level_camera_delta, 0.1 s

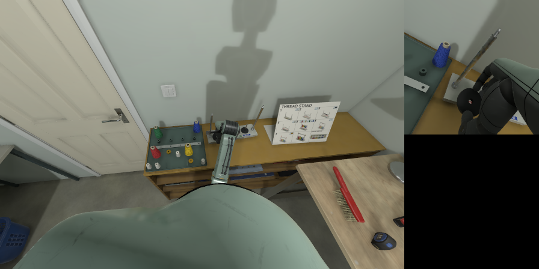R 98 719 511, -7 100 -3, 3 3 100, 30, tips 21 22 133, 21 89 133, 8 54 77, -13 52 68. Base. Head 24 54. Camera 865, 0 81 59, 100 0 0

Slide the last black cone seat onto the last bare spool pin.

R520491546503485500485t501509498i501493498m500500501r500500500 B500500500
